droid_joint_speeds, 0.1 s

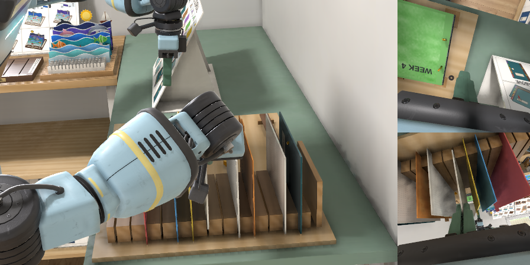R joints 75 54 -46 104 110 -69 -56, 493 -183 159, 0 79 -61, -100 0 1, 2. L joints 106 71 -83 112 88 -91 41, 435 379 119, -9 0 -100, 0 100 0, 0. Torso joints 373. Base. Camera 446 -1199 628, 4 92 -38, 100 -6 -5

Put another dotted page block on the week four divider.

[-0.01, -0.09, 0.34, 0.04, 0.47, 0.08, 0.04, 1.00, 0.00, -0.01, 0.00, -0.01, 0.00, 0.00, 0.00, 1.00, 0.000, 0.000, 0.000, 0.00]
